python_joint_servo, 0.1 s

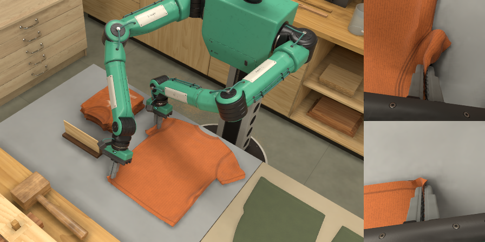R joints 86 19 -121 71 -111 39 -110, 771 -121 17, 47 8 -88, 1 -100 -9, 3. L joints 80 -8 -112 89 72 -76 103, 447 -148 17, 15 8 -99, 0 -100 -8, 4. Torso joints 671. Base. Camera 1434 567 1304, -60 -36 -72, -58 81 8
right.servo_j([1.503, 0.338, -2.116, 1.231, -1.939, 0.685, -1.919])
right.gripper.move(0.003)
left.servo_j([1.400, -0.133, -1.956, 1.560, 1.255, -1.325, 1.798])
left.gripper.move(0.004)
torso.move(0.671)
base.move(0.000, 0.000, 0.000)

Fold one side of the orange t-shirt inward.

right.servo_j([1.520, 0.330, -2.117, 1.242, -1.935, 0.713, -1.915])
right.gripper.move(0.000)
left.servo_j([1.419, -0.098, -1.935, 1.611, 1.253, -1.323, 1.809])
left.gripper.move(0.000)
